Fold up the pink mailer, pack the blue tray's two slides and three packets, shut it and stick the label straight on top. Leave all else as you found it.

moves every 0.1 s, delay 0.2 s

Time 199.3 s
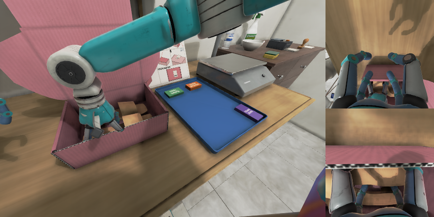C541 R457578305494600496405496531086t500446624i542500623m500546623r449500623e527500319 L412547285500600500405500531053t500533623i533500623m500467623r467500623e383452234 E471541

Rt500498500i502500500m500502500r498500500
Rt500497500i503500500m500503500r497500500
Rt500496500i504500500m500504500r497500500
Rt500498500i511500500m500507500r496500500
Rr496500500
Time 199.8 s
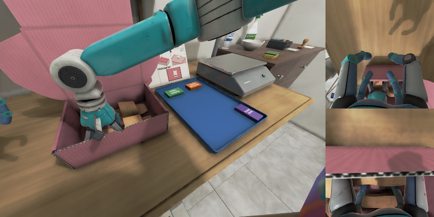C541 R457579305494600497405495530092t500443624i545500623m500549623r446500623e527501318 L412547285500600500405500531053t500533623i533500623m500467623r467500623e383452234 E471541

Rt500503500i507500500m500503500r499500500
Rt500504500i502500500r502500500
hold
hold
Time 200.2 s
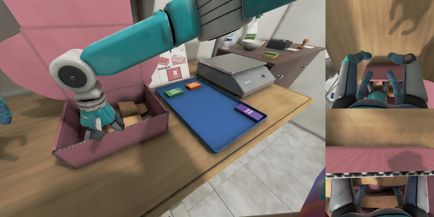C541 R457579305494600497405496531098t500443623i555500623m500555623r444500623e527500318 L412547285500600500405500531053t500533623i533500623m500467623r467500623e382452234 E471541

R500478500e501485507
R500456500t500502500e503473513
R500447500e503470513
R503450500
R511459506
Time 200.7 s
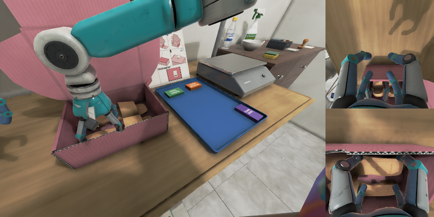C541 R457567305494600497405495530096t500445623i555500623m500555623r445500623e528495321 L412547285500600500405500531053t500533623i533500623m500467623r467500623e383452234 E471541

R521471512
R532484520
R540493524500500499500
R544497526t500499500
